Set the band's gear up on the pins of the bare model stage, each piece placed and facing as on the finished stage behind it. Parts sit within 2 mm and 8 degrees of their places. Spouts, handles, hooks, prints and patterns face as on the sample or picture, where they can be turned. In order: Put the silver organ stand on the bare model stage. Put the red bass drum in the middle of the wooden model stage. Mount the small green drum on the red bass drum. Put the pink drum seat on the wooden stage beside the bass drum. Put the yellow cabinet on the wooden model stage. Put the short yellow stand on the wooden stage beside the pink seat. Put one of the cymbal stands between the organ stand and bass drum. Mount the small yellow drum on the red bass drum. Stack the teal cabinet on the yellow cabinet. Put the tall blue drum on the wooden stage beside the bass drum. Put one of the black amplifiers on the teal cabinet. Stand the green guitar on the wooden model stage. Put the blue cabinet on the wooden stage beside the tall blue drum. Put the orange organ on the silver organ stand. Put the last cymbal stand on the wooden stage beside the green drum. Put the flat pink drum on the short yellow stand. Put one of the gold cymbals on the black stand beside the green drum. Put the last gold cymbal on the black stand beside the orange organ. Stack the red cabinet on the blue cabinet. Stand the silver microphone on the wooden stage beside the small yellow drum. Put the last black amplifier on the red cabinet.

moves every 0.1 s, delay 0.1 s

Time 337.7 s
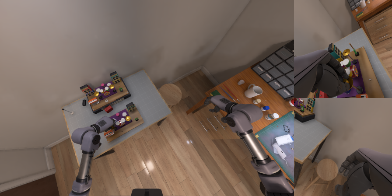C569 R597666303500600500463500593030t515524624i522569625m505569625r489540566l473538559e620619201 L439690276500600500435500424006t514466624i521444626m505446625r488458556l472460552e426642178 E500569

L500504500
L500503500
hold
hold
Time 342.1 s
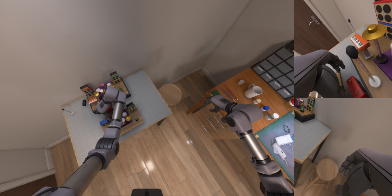C569 R597666303500600500463500593030t515524624i522569625m505569625r489540566l473538559e620619201 L420701311500600500581500558071t515497625i524410626m505410626r489460566l473462560e452640246 E500569

hold
hold
hold
L500513500
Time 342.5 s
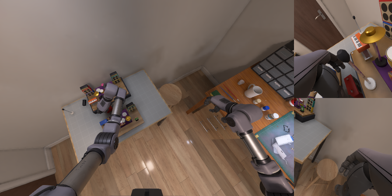C569 R597666303500600500463500593030t515524624i522569625m505569625r489540566l473538559e620619201 L420702313500600500576500565071t515497625i524410626m505410626r489460566l473462560e452638251 E500569

L501526500500501500500i500501500m500502500
L501527500t500497500i500504500m500505500
L500518501
L500510500t500497500i500504500m500505500
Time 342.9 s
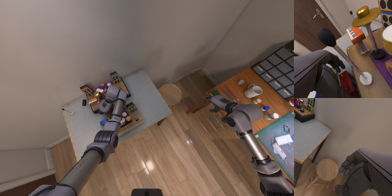C569 R597666303500600500463500593030t515524624i522569625m505569625r489540566l473538559e620619201 L421710313500600500576500565069t515496625i524412626m505412626r489460566l473462560e451636253 E500569

L500506500t500497500i500504500m500505500
Lt500497500i500504500m500505500
Lt500497500i500504500m500506500
Lt500497500i500505500m500506500
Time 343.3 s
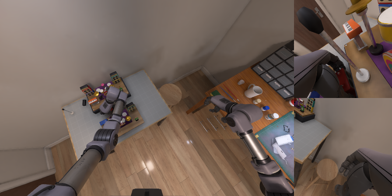C569 R597666303500600500463500593030t515524624i522569625m505569625r489540566l473538559e620619201 L421713313500600500576500565059t515492625i524417626m505419626r489460566l473462560e451636254 E500569

Lt500497500i500505500m500506500
Lt500502500i500505500m500500499
Li499506500
Lt500500499i500501500m500502500
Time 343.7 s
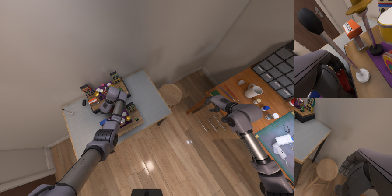C569 R597666303500600500463500593030t515524624i522569625m505569625r489540566l473538559e620619201 L421713313500600500576500565054t515492625i523423626m505423626r489460566l473462560e451636254 E500569

Lt500493500i500501500m500505500r500499499l500500499
L500498500t501487499i500503499m500507499r500500497l500500497
L500487500t501485499i500505499m500506498r500500497
L500474500500502500500m500507498r500500497l500500497
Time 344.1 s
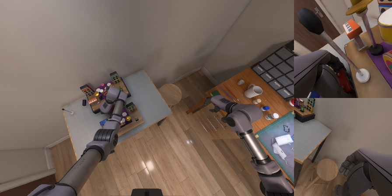C569 R597666303500600500463500593030t515524624i522569625m505569625r489540566l473538559e620619201 L420713313500600500576500565052t515492624i523424626m505424626r489460565l473462558e451636254 E500569

L500469498500510500500t500486499i499508499m500509498r500500497
L500471495500518500500r500500497l500500498
L500478491500526500500r500500497l500500498
L499483490500533500500
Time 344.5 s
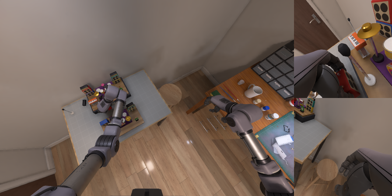C569 R597666303500600500463500593030t515524624i522569625m505569625r489540566l473538559e620619201 L421701312500600501584500554051t515491624i523425625m505425625r489460560l473462555e453640246 E500569

L499489489499536500500t501485499r500499498l500499498
L499492490500535500500
L499493491500535501500
L499494490500535501500r500499498l500499499
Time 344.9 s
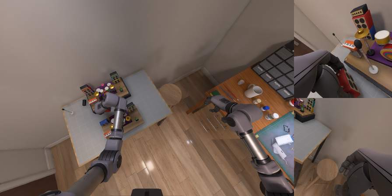C569 R597666303500600500463500593030t515524624i522569625m505569625r489540566l473538559e620619201 L420695308501600500600499507051t515491624i523425625m505425625r488459558l473462553e456646228 E500569

L500495490500535500500
L499496490501535500500
L499496490501535500500r500499500l500499499
L499496490500535500500
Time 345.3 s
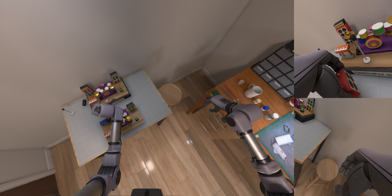C569 R597666303500600500463500593030t515524624i522569625m505569625r489540566l473538559e620619201 L420693304500600500590500456051t515491624i523425625m505425625r488458556l472461552e455648212 E500569

L499495491500535500500
L499495490500535500500
L499495490500535499500
L499496490500535499500
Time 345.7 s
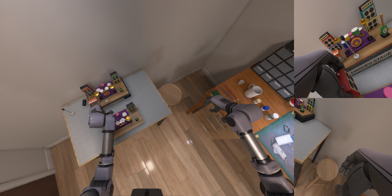C569 R597666303500600500463500593030t515524624i522569625m505569625r489540566l473538559e620619201 L420691299500600500557500418051t515491624i523425625m505425625r488457556l472460551e447649199 E500569

L499496490500535500500
L499496489500536500500
L499495490500535499500
L499495490499536499500
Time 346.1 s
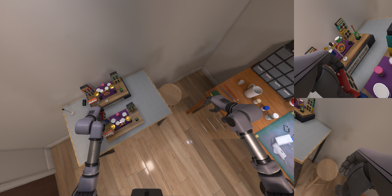C569 R597666303500600500463500593030t515524624i522569625m505569625r489540566l473538559e620619201 L420689295499600500508500400051t515491624i523425625m505425625r488457556l472460551e430646190 E500569

L499496490499536500500
L499497491499535499500
L498499490499535499500
L497500490500535499500
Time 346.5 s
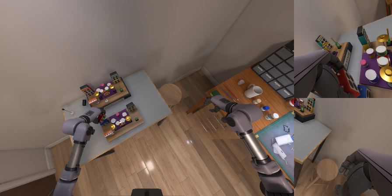C569 R597666303500600500463500593030t515524624i522569625m505569625r489540566l473538559e620619201 L420688291499600500457500410051t515491624i523425625m505425625r488457556l472460551e408639189 E500569

L498504491499533499500
L499508492499531500500
L499512494499522500500
L499516496499514499500
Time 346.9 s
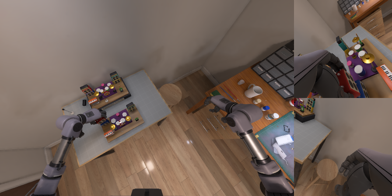C569 R597666303500600500463500593030t515524624i522569625m505569625r489540566l473538559e620619201 L419689287499600500420500440051t515491624i523425625m505425625r488457556l472460551e395633194 E500569

L499511498
hold
hold
hold
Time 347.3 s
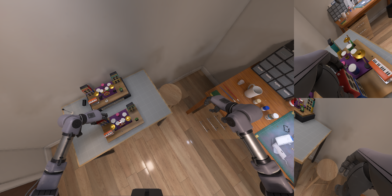C569 R597666303500600500463500593030t515524624i522569625m505569625r489540566l473538559e620619201 L419693286500600500413500451051t515491624i523425625m505425625r488457556l472460551e396634197 E500569

hold
L499501500501501500500
L499503500t502485499
L499504500
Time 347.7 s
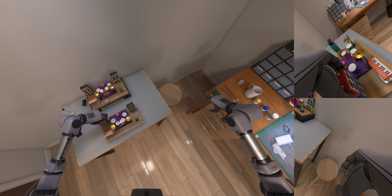C569 R597666303500600500463500593030t515524624i522569625m505569625r489540566l473538559e620619201 L419693286500600501413500452051t515491624i523425625m505425625r488457556l472460551e396634197 E500569

L500504500
L500504500
L500504500
L500503500
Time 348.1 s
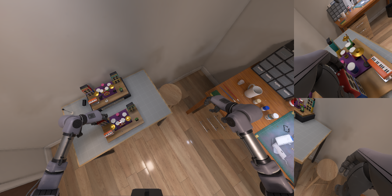C569 R597666303500600500463500593030t515524624i522569625m505569625r489540566l473538559e620619201 L419695286500600501413501452051t516491624i523425625m505425625r488457556l472460551e397635197 E500569

L500502500
hold
L500501500
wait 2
Lt500489499i500505499m500506498
Lt500496500i500502500m500502500
Lt500501500i500499500m500499500
hold
Li500499500m500499500
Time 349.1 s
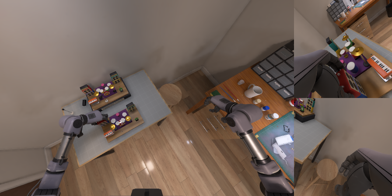C569 R597666303500600500463500593030t515524624i522569625m505569625r489540566l473538559e620619201 L419696286500600501413501452054t516493624i523424626m505424626r488457556l472460551e397635197 E500569

Lt500501500i500499500m500499500
Lt500503500i500497500m500497500
L500498500t500506500i501492500m500492500r500501503l500501502
L500486500t500506500i501489500m500488500r500502506l500501504
L499475501t500503500m500491500r500502506l500501504
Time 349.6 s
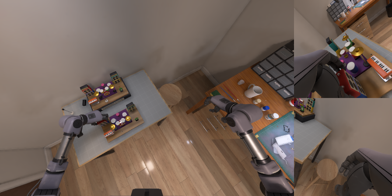C569 R597666303500600500463500593030t515524624i522569625m505569625r489540566l473538559e620619201 L419695286500600500413501451065t515497624i524417626m505417626r488458558l472460552e397635197 E500569

L490473503500498500500t500499500r500501505l500501505
L479477506500496500500t500497500i500502500m500503500r500501505l500502505
L465485510500493500500t500494500i499506500m500507500r500500503
L456492513500491499500t499492500i499509500m500510500
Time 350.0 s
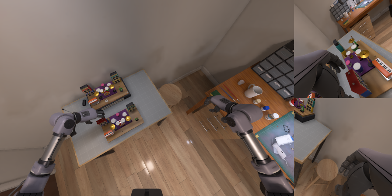C569 R597666303500600500463500593030t515524624i522569625m505569625r489540566l473538559e620619201 L413685288500600501415500448069t516497624i524413626m505413626r489460565l473462559e387627197 E500569

L451497513500490499500t499490500i499510500m500510500
L449500514500490500500t500489500i499510500m500511500
L451502514500490501500t500489500i499510500
L451502514500490501500t500490500i499506500m500506500
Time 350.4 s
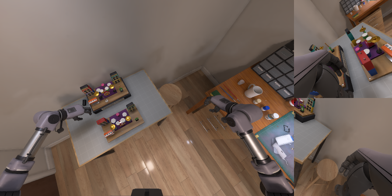C569 R597666303500600500463500593030t515524624i522569625m505569625r489540566l473538559e620619201 L392684293501600500423501436043t515485624i523426626m505427626r489460566l473463559e374615201 E500569

L449503514500489500500t500501500i500501500m500502500
L450502514500490500500t500497499i500504499m500505499r500500499l500500499
L450503514500490501500t500499500i500502500m500502500r500500501l500499500
L451502514500490501500t500495500m500501500r500500501
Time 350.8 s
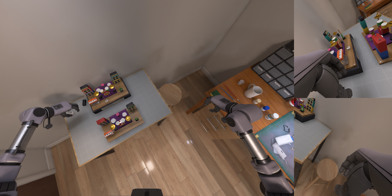C569 R597666303500600500463500593030t515524624i522569625m505569625r489540566l473538559e620619201 L370685299501600500434501425032t515479624i522431625m505432625r489460566l473463559e372611208 E500569

L450503514500489501500t500496500l500500501
L454502513500490501500i500502499m500502499r500500499l500501500
L463502510500492501500t500499500i500501500m500499500
L473502508500495501500t500499500m500499500
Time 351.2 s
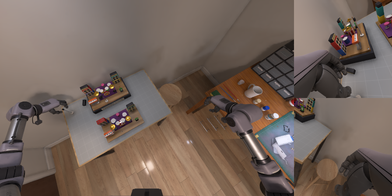C569 R597666303500600500463500593030t515524624i522569625m505569625r489540566l473538559e620619201 L350686305501600500446501416027t515475624i522433625m505433625r489460566l473463560e374613219 E500569

L485501504500497501500i500499500
Lr500500501
hold
hold
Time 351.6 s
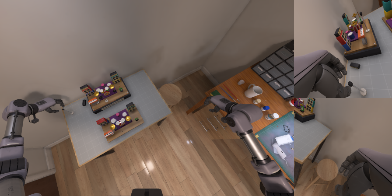C569 R597666303500600500463500593030t515524624i522569625m505569625r489540566l473538559e620619201 L345686306500600500449500414028t515475624i522432625m505432625r489460566l473463559e375613225 E500569

L500510500
L500518500t500499500i500501500m500502500
L502517501t500496500i500504500m500505500
L500511501
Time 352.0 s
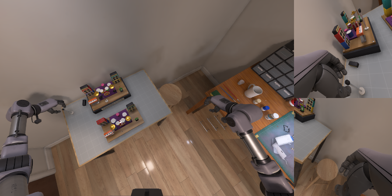C569 R597666303500600500463500593030t515524624i522569625m505569625r489540566l473538559e620619201 L345691307500600500449500414026t515474624i522433625m505433625r489460566l473463559e377615227 E500569

L499507500t500496500i500504500m500505500
L500505500t500496500i500504500m500505500
Li500504500m500505500
Lt500497500i500504500m500505500
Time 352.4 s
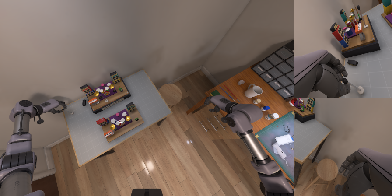C569 R597666303500600500463500593030t515524624i522569625m505569625r489540566l473538559e620619201 L345694307500600500449500414015t515469624i522438625m505440625r489460566l473463559e379616230 E500569

Lt500497500i500504500m500505500
Lt500496500i500504500m500505500
Lt500496500i500505500m500505500
Lt500501500i500505500m500505500
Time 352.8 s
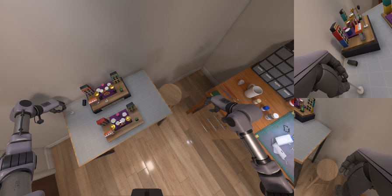C569 R597666303500600500463500593030t515524624i522569625m505569625r489540566l473538559e620619201 L345694307500600500449500414007t515466624i521442625m505445626r489460566l473463559e379616230 E500569

Lt500497499i500501499m500502499r500500499
Lt501490497i500502498m500502497r500500498l500499499
L500498499t501485495i500503498m500504497r500500497l500500497
L500487500i500505498r500500497
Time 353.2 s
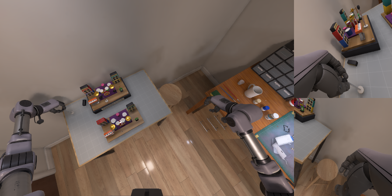C569 R597666303500600500463500593030t515524624i522569625m505569625r489540566l473538559e620619201 L345694307500600500449500414004t515464624i521443625m505447625r489460565l473462559e379616230 E500569

L499473500i499506498m500506497r500500497l500500498
L499459500t501490497r500500497l500500498
L501454499500501499500r500500497l500500498
L510459497500505499500r500500497l500500498
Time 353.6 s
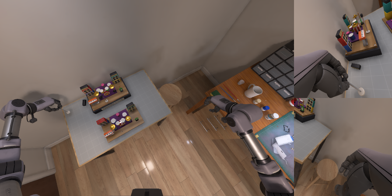C569 R597666303500600500463500593030t515524624i522569625m505569625r489540566l473538559e620619201 L345680306499600500449500414003t515463624i521443625m505447625r489460561l473463555e374612223 E500569

L522467493500511499500
L536476488500517499500r500499497l500499498
L545483484501521499500
L551487482501523498500
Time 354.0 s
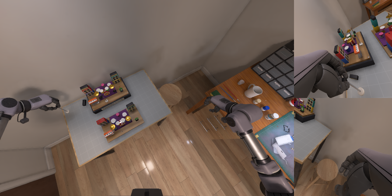C569 R597666303500600500463500593030t515524624i522569625m505569625r489540566l473538559e620619201 L356667303500600500434500425003t515463624i521443625m505447625r488459557l473462553e365600214 E500569

L552490481500523498500m500505498r500499499l500499499
L551491482500522498500
L551491482500520498500
L551491482500519498500r500499500l500499499
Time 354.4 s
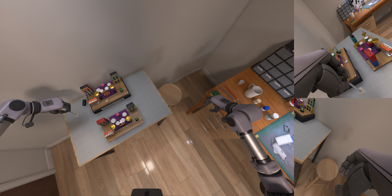C569 R597666303500600500463500593030t515524624i522569625m505569625r489540566l473538559e620619201 L378663295502600501413502450003t515463624i521443625m505447625r488458556l473461552e361589210 E500569

L550491482500517498500
L551491483500516498500
L552491482500515499500
L551491483500513499500
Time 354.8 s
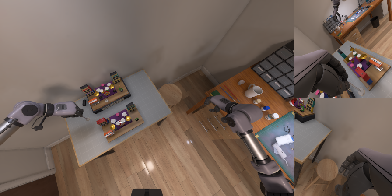C569 R597666303500600500463500593030t515524624i522569625m505569625r489540566l473538559e620619201 L400659287503600500404503473003t515463624i521443625m505447625r488457556l472460551e360584209 E500569

L550491483500512499500
L552491483500511499500
L551492482500509499500
L551492482500508499500
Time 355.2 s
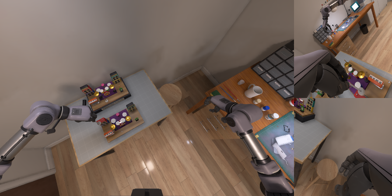C569 R597666303500600500463500593030t515524624i522569625m505569625r489540566l473538559e620619201 L422655280504600499401504490003t515463624i521443625m505447625r488457556l472460551e364598206 E500569

L551493482500507499500
L550496483500505499500
L546501485500504500500
L534511488499503500500
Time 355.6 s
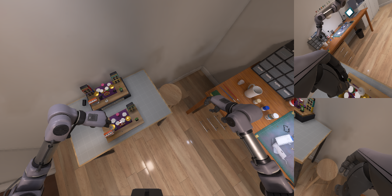C569 R597666303500600500463500593030t515524624i522569625m505569625r489540566l473538559e620619201 L443653272505600500400505499003t515463624i521443625m505447625r488457556l472460551e385627204 E500569

L523521492
L510536496
L503547498
L500554499
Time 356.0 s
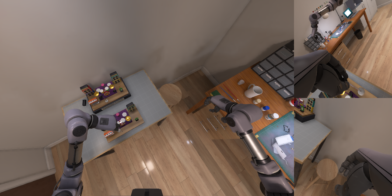C569 R597666303500600500463500593030t515524624i522569625m505569625r489540566l473538559e620619201 L452665270505600498400505501003t515463624i521443625m505447625r488457556l472460551e416644200 E500569

L499553500
L500542500
L500531499
L500517500
